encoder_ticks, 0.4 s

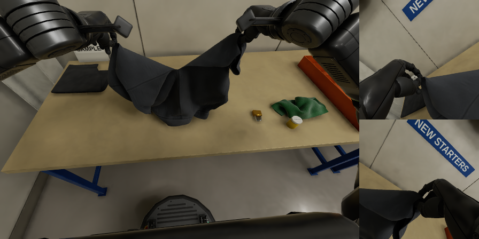R joints 75 54 -45 124 43 -88 53, 510 -229 366, 44 1 -90, 90 0 44, 0, tips 22 54 120, 21 70 125, 3 50 125, -13 56 121, -27 59 110. L joints 93 46 -68 124 42 -91 70, 507 151 365, 44 1 -90, -90 0 -44, 0, tips 17 -63 117, 22 -74 125, 5 -39 121, -12 -56 122, -28 -59 109. Torso joints 303. Base. Head -5 52. Camera 82 -7 585, 59 -5 -81, -9 -100 0
2898,2658,1538,3463,2538,1051,2653,0,22,54,120,21,70,125,3,50,125,-13,56,121,-27,59,110,3110,2567,1270,3461,2526,1016,2841,0,17,-63,117,22,-74,125,5,-39,121,-12,-56,122,-28,-59,109,303,0,0,2048,1992,2640

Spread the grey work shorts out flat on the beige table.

2804,2642,1508,3407,2411,1177,2658,0,20,74,107,20,55,121,5,42,120,-13,56,121,-27,59,110,3036,2566,1213,3406,2391,1125,2860,0,19,-75,107,21,-58,121,5,-38,120,-12,-56,122,-28,-58,109,305,0,0,2048,1993,2639
